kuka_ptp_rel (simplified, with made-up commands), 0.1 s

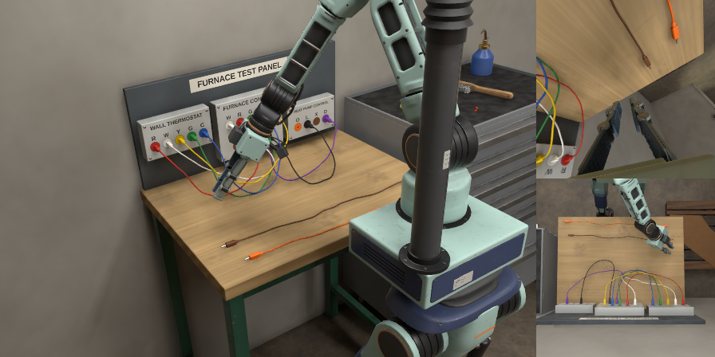R joints 4 28 28 124 62 14 -108, 463 282 121, 23 53 -82, -92 39 0, 21. Torso joints 407. Base. Camera -622 742 785, 77 -42 -48, -51 -86 -6

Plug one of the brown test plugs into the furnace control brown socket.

PTP_REL {A1 1.65, A2 1.40, A3 1.58, A4 0.83, A5 -0.92, A6 0.57, A7 -4.05}
